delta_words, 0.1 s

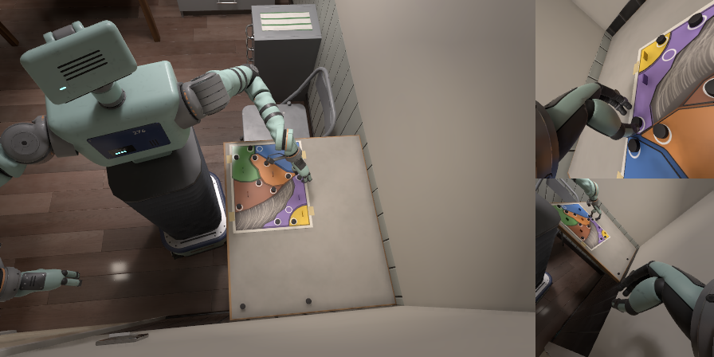R -438 778 41, 1 100 0, 100 -1 4, 15, tips 13 25 105, 18 53 105, 3 54 105. L 174 1103 443, 8 100 5, -74 3 67, 26, tips 13 -20 104, 20 -59 106, 5 -58 105. Base. Camera 1137, 4 93 36, 100 -4 0

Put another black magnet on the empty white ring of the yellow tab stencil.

R right 0 close 1t500501500m500500500 L right 1 up 16 near 24 ccw 2 open 2t500501500i500499500m500499500 B500500500
